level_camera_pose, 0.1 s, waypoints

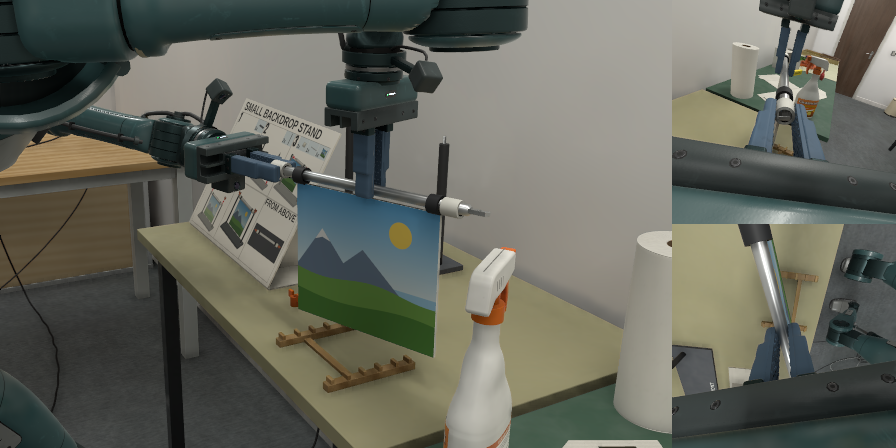R 43 235 861, 0 100 0, -65 0 -76, 12. L -68 244 956, 76 2 -65, -65 0 -76, 18. Base. Camera 465, 1 31 95, 100 -2 0
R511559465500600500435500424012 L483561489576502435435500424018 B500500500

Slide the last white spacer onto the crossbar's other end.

R511559465500600500435500424000 L485561487576502435435500424000
